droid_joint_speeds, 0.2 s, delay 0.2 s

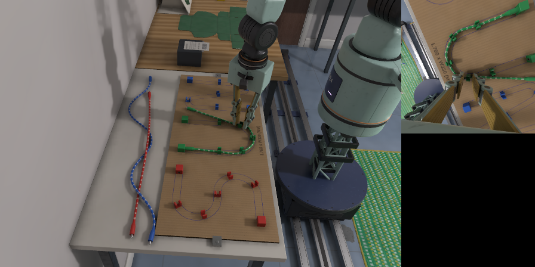R joints -28 42 131 -1 7 -33, 535 270 32, 0 0 -100, 88 -47 0, 26. Torso joints 162. Camera 677 1102 757, 0 -72 -70, -100 -4 4

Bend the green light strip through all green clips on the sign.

[0.00, -0.06, 0.00, 0.00, 0.07, 0.00, 0.87, 0.000]
